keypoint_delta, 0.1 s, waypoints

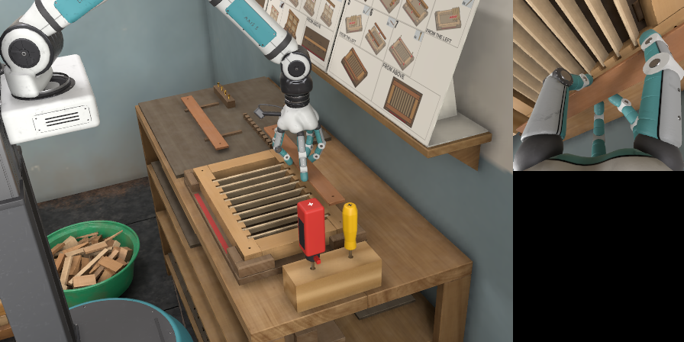R 50 770 1379, 0 100 1, 94 0 35, 37, tips 0 -28 146, 90 -30 144, 14 22 145, -14 21 146, -96 -32 142. Base. Camera 882, -4 50 86, 100 8 0

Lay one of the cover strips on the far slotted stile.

R511523478514500503487500493t500528484i500501500m498477490r503476488l500500500 B500501500
